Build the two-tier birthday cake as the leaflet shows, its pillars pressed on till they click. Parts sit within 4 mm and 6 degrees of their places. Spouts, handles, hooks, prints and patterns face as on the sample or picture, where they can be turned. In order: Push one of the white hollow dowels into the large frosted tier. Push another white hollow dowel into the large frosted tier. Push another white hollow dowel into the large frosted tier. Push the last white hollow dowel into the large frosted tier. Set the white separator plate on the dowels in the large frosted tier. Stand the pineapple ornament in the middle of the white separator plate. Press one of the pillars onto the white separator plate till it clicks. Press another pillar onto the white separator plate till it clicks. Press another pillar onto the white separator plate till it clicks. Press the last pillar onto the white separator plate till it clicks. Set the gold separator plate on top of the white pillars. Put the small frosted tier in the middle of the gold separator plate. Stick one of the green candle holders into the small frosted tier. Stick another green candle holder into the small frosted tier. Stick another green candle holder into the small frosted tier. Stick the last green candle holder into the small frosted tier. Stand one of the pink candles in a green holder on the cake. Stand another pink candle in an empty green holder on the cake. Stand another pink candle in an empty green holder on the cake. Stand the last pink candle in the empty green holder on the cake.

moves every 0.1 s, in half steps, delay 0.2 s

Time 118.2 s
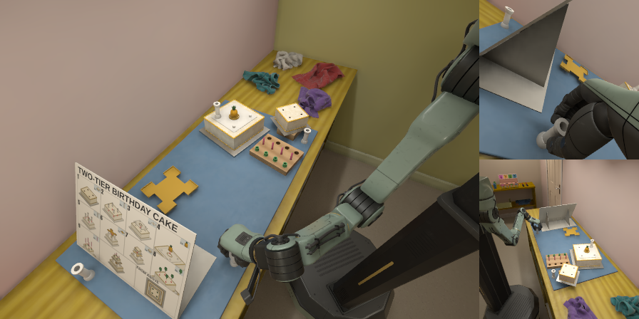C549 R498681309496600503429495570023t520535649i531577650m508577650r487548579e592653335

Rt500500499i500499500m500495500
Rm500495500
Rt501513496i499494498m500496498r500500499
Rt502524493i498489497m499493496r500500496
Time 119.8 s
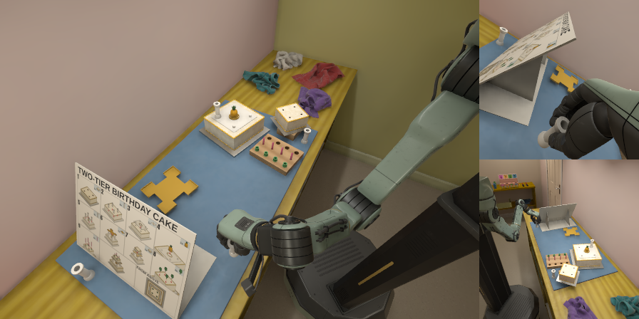C549 R498660309496600503429495570009t519542648i531571650m508570649r487550569e585648330

hold
hold
B500500496
B500500489
B500500481
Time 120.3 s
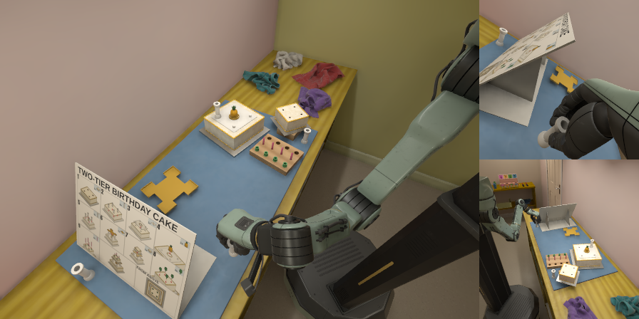C549 R498659309496600503429495570009t519543648i531571650m508571649r487551567e585648330

B500500474
R501500502 B500500466
B500500460
R499500503 B500500454
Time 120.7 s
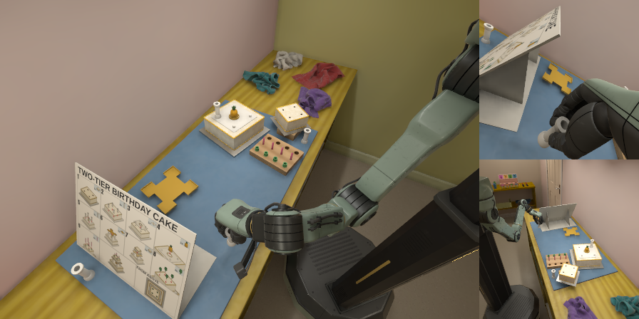C549 R496659318497600504433495574009t519543648i531571650m508571649r487551567e584648333

B500500449
R501498502500502500500 B500500444
B500500440
B500500437
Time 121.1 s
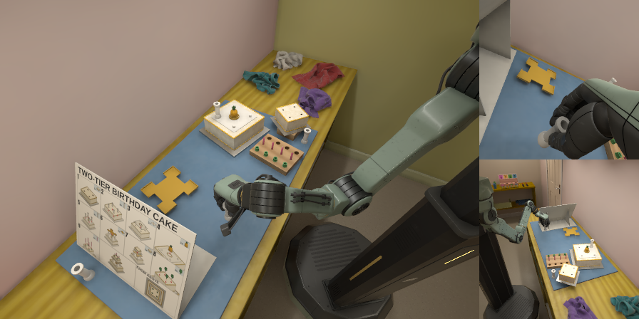C549 R493659340497600504445495583009t519543648i531571650m508571650r487551567e583648341

B500500436
B500500435
B500500434
B500500434
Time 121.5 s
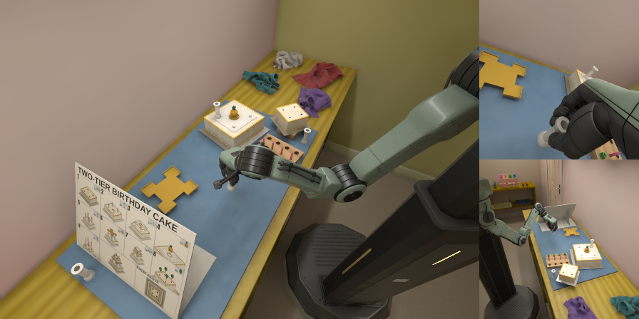C549 R495659369498600505463495593009t519543648i531571650m508571650r487551567e583648353

Rt503528489i497484494m499486493 B500500436
B500500438
B500500441
B500500446
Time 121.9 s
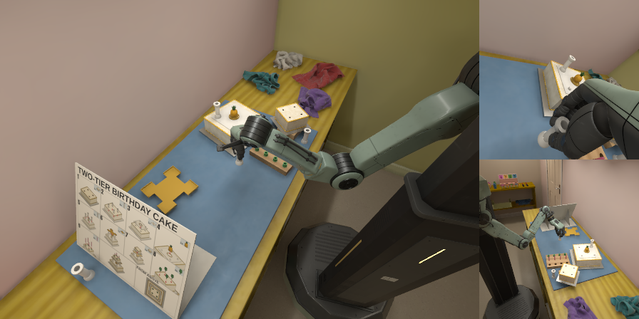C549 R503659398499600505482495598009t519543648i531571650m507570649r487551567e586648364

B500500451
B500500457
B500500462
B500500469
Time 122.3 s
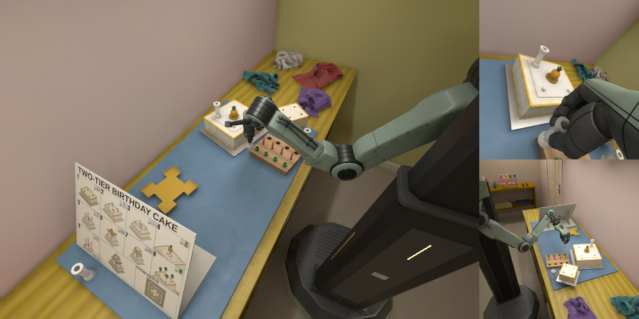C549 R513659419500600505498495600009t519543648i531571650m507570649r487551567e590648373

R499500498 B500500476
B500500484
R499500498 B500500492
hold
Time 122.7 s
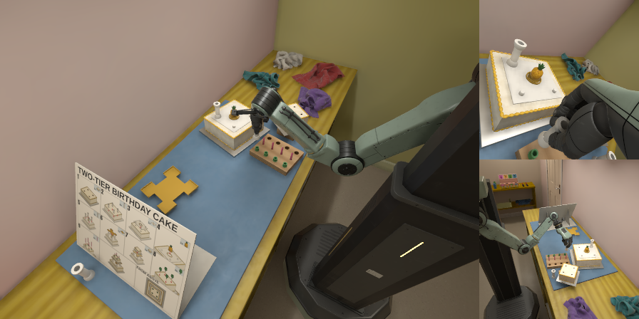C549 R520659430500600505507495600009t519543648i531571650m507570649r487551567e593648378

hold
R497492503503496497500
R491484510507492495500
R484474521510486492500
